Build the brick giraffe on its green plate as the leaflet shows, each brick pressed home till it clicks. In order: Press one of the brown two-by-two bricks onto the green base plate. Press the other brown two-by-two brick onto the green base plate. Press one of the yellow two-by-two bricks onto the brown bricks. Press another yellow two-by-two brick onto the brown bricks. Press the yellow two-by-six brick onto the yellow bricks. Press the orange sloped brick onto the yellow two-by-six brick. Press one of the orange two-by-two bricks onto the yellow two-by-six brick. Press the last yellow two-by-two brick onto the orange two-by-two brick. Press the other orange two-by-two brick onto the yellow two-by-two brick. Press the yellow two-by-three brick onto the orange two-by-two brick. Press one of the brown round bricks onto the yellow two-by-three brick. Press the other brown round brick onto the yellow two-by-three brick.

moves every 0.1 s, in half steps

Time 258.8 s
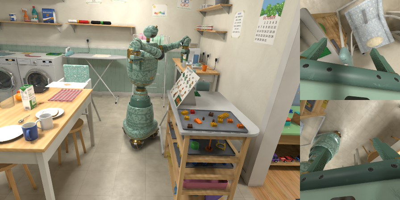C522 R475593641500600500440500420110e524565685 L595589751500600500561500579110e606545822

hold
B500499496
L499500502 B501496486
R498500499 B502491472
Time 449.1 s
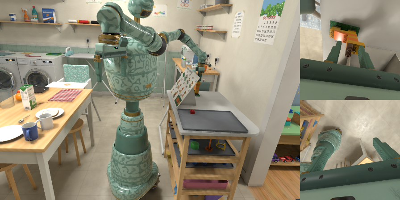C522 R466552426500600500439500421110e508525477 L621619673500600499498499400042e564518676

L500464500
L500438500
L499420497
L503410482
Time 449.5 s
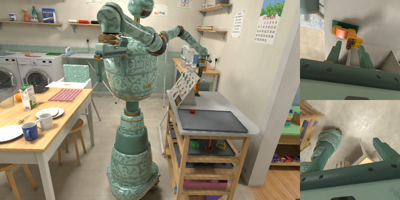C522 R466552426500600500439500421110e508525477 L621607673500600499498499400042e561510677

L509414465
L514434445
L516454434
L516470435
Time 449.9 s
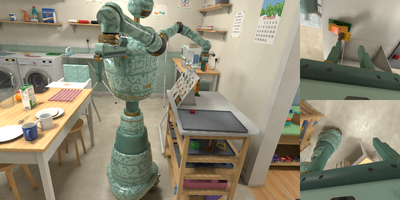C522 R466552426500600500439500421110e508525477 L623594665500600499498499400042e560504675

L514476445
L509484459e512498490
L507488471
L504494484
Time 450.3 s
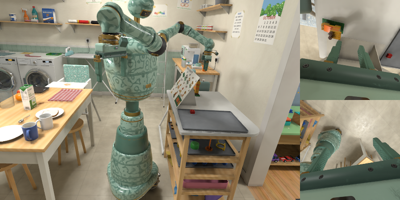C522 R466552426500600500439500421110e508525477 L626589654500600499498499400042e562504674

hold
hold
hold
hold
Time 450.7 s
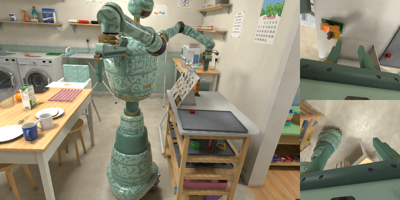C522 R466552426500600500439500421110e508525477 L626589653500600499498499400042e563504673

hold
hold
hold
hold
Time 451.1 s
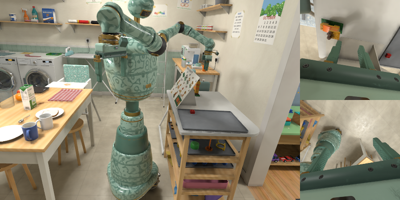C522 R466552426500600500439500421110e508525477 L626589653500600499498499400042e563504673

hold
hold
hold
hold
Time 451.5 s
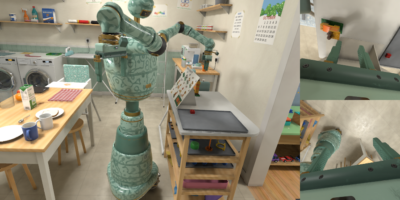C522 R466552426500600500439500421110e508525477 L626589653500600499498499400042e563504673

done
